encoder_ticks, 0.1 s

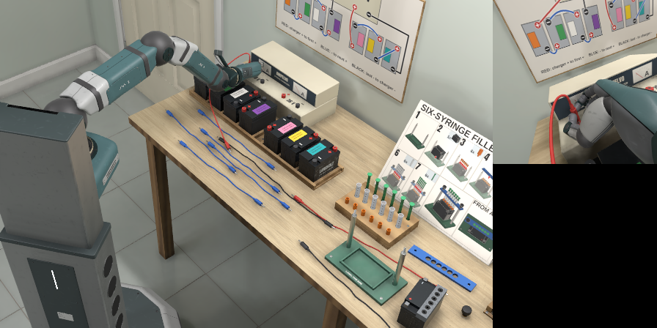R joints 26 75 65 -31 68, 815 -328 884, 86 20 -48, 27 -96 8, 0, tips 19 35 105, 19 55 108, 6 45 63. Torso joints 677. Base. Camera -1095 -720 2226, 71 15 -68, 22 -98 2
2347,2903,2784,1697,2823,0,19,35,105,19,55,108,6,45,63,677,0,0,2048

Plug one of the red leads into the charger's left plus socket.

2346,2916,2776,1682,2797,0,21,50,97,22,39,96,6,45,63,677,0,0,2048
